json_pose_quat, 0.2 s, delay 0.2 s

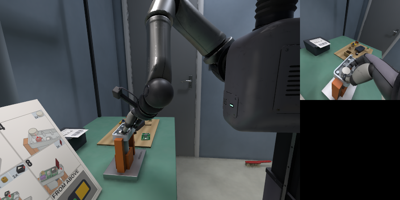R 414 -53 136, 58 8 -81, 13 -99 -1, 10, tips 14 24 104, 13 56 105, 6 37 55, -9 35 49. Base. Camera 260 361 329, 15 -97 -21, -99 -15 -4
{"arm": {"position": [0.414, -0.053, 0.136], "rotation": [0.024, -0.950, -0.059, -0.305], "gripper": 0.010, "thumb": [0.014, 0.024, 0.104], "index": [0.013, 0.056, 0.105], "middle": [0.006, 0.037, 0.055], "ring": [-0.009, 0.035, 0.049]}, "base": [0.000, 0.000, 0.000]}

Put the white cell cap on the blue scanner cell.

{"arm": {"position": [0.414, -0.053, 0.144], "rotation": [0.023, -0.950, -0.060, -0.304], "gripper": 0.000, "thumb": [0.012, 0.028, 0.103], "index": [0.013, 0.050, 0.104], "middle": [0.006, 0.038, 0.053], "ring": [-0.009, 0.036, 0.047]}}
